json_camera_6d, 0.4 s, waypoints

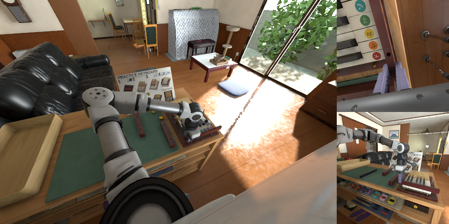R 114 154 652, 0 70 72, 37 67 -65, 13. Base. Camera 661, 0 -69 -72
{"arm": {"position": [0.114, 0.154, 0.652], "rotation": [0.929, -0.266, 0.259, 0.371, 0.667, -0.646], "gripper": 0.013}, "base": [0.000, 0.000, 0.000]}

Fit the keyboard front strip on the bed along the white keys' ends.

{"arm": {"position": [0.114, 0.161, 0.660], "rotation": [0.929, -0.266, 0.256, 0.370, 0.667, -0.646], "gripper": 0.000}, "base": [0.000, 0.000, 0.000]}
